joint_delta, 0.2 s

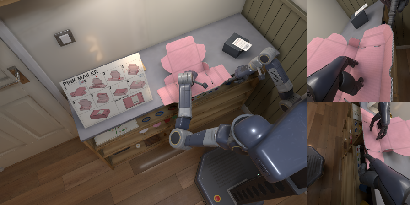R joints 27 22 -35 106 29 -106 -34, 411 -145 877, -16 -23 -96, 55 79 -28, 0, tips 28 83 88, 28 143 97, 6 40 64, -9 38 58, -21 38 54. L joints 42 47 -70 82 57 -64 -23, 544 116 856, 1 0 -100, -64 77 -1, 53, tips 17 -38 119, 21 -106 124, 0 -107 124, -9 -37 58, -21 -38 54. Torso joints 591. Base. Camera -21 584 1961, 44 -17 -88, -43 -90 -4

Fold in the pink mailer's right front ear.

R468549507461519508529500t500500500i498500499m500500500r500500500l500500501 L492504497489502490503498t500500500i500500500m502504502r500500500l501500500 B500500500
